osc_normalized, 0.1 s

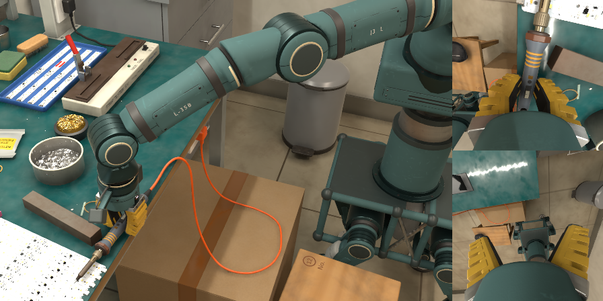R 538 3 240, 0 0 -100, 0 -100 0, 87. L 569 637 14, 1 0 -100, 100 -8 1, 20. Camera 195 1219 753, 23 -73 -64, -95 -32 3

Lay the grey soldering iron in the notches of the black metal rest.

[0.000, 0.000, 0.000, 0.000, 0.000, 0.000, -1.00, 0.000, 0.000, 0.051, 0.000, 0.000, 0.000, 0.75]
